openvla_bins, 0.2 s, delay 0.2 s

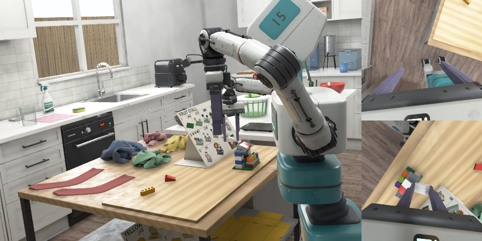R 233 82 1983, 8 98 21, -100 7 3, 47. L 113 15 1298, 8 98 20, 12 -21 97, 128. Base. Camera 657, -8 -98 -20

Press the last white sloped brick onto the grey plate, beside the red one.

149 125 144 130 157 134 71 128 128 128 128 128 128 255 128 128 128
